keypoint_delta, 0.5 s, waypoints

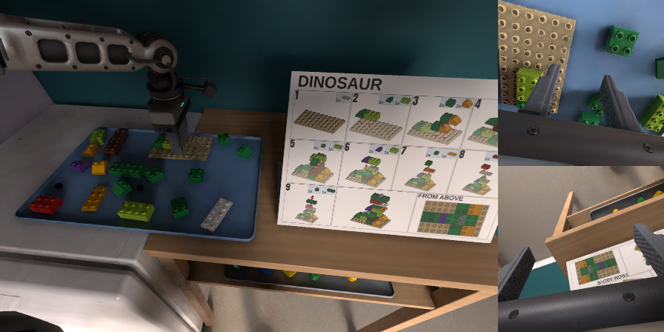R 351 201 61, 0 100 0, -97 0 26, 110. L -163 355 421, 0 100 1, -8 1 -100, 45. Base. Head 15 46. Camera 434, 0 72 70, 100 0 0

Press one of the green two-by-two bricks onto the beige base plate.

R500500500 L533513454501500498500500498 B500500500
